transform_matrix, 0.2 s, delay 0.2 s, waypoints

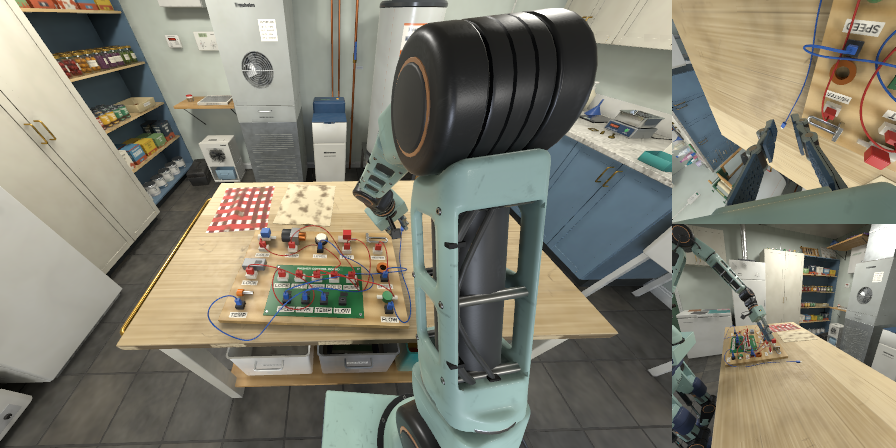R 546 -32 160, 39 -43 -82, -36 74 -56, 28. Base. Camera 3 140 673, 73 5 -68, 6 -100 0
matrix: -0.847 -0.363 0.389 0.546 -0.515 0.743 -0.428 -0.032 -0.133 -0.563 -0.816 0.160; gripper: 0.028
base: 0.000 0.000 0.000

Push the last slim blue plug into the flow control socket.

matrix: -0.860 -0.056 0.507 0.617 -0.246 0.916 -0.316 -0.061 -0.447 -0.396 -0.802 0.160
